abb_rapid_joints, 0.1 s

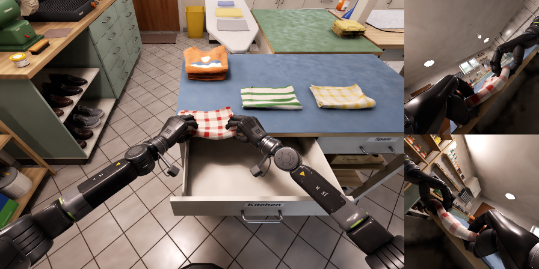R joints 25 35 -38 93 -89 7 130, 569 -104 879, 60 47 -64, 51 39 77, 14, tips 15 31 124, 21 59 125, 4 62 125, -13 56 122, -27 58 109. L joints 34 32 -53 92 -26 -7 70, 571 34 876, 61 -47 -64, -51 39 -77, 20, tips 15 -29 124, 21 -62 125, 4 -65 125, -13 -59 122, -28 -61 109. Torso joints 297. Base. Head 0 46. Camera 91 0 1386, 67 0 -74, 0 -100 0
T_ROB_R: MoveAbsJ [25.4,34.8,-37.8,93.3,-89.5,7.4,130.4], vmax, fine, tool0;
T_ROB_R: g_MoveTo 14.4;
T_ROB_R: Set_thumb [15.3,31.4,124.1];
T_ROB_R: Set_index [20.8,59.5,124.9];
T_ROB_R: Set_middle [4.3,62.2,125.4];
T_ROB_R: Set_ring [-12.6,55.9,121.7];
T_ROB_R: Set_little [-27.2,57.8,109.2];
T_ROB_L: MoveAbsJ [34.3,31.6,-53.2,92.3,-25.9,-7.2,69.8], vmax, fine, tool0;
T_ROB_L: g_MoveTo 19.6;
T_ROB_L: Set_thumb [15.2,-28.9,123.9];
T_ROB_L: Set_index [20.9,-61.7,124.8];
T_ROB_L: Set_middle [3.9,-65.1,125.0];
T_ROB_L: Set_ring [-12.7,-58.6,121.9];
T_ROB_L: Set_little [-27.6,-60.5,108.9];
Set_torso [297.0];
Set_base [0.0,0.0,0.0];
Set_head [-0.1,45.8];

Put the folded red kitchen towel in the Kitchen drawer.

T_ROB_R: MoveAbsJ [24.2,35.2,-36.7,94.0,-87.8,7.8,128.5], vmax, fine, tool0;
T_ROB_R: g_MoveTo 3.5;
T_ROB_R: Set_thumb [16.3,41.4,122.1];
T_ROB_R: Set_index [20.9,53.5,123.9];
T_ROB_R: Set_middle [4.3,59.2,124.4];
T_ROB_R: Set_ring [-12.6,55.8,121.7];
T_ROB_R: Set_little [-27.3,57.7,109.3];
T_ROB_L: MoveAbsJ [33.5,32.2,-52.7,92.9,-26.0,-7.0,69.8], vmax, fine, tool0;
T_ROB_L: g_MoveTo 10.8;
T_ROB_L: Set_thumb [16.2,-36.9,121.9];
T_ROB_L: Set_index [20.9,-57.7,123.8];
T_ROB_L: Set_middle [3.9,-63.1,124.0];
Set_base [-0.1,0.0,0.0];
